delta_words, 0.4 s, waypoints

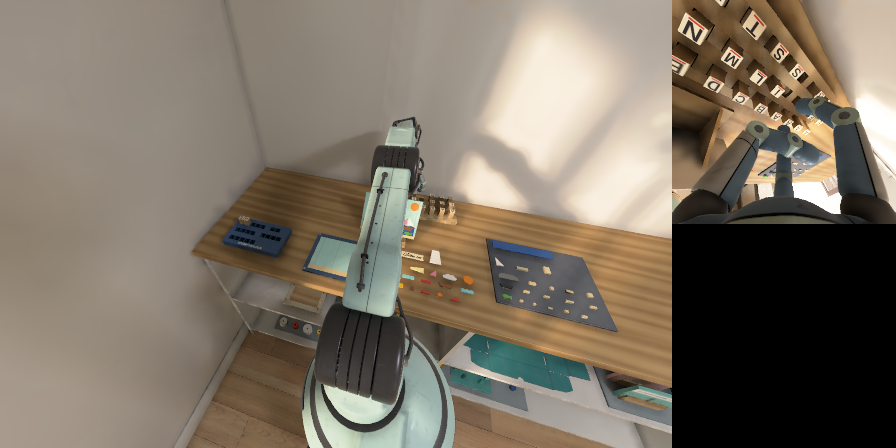R 320 614 809, 34 94 1, 94 -34 3, 35, tips 0 29 102, 21 12 147, -21 12 147. Base. Head -73 46. Camera 728, 0 72 70, 100 0 0

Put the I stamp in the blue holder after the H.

R down 65 near 1 cw 1 open 1t500500499i500500500m500500500 B500500500 E500500
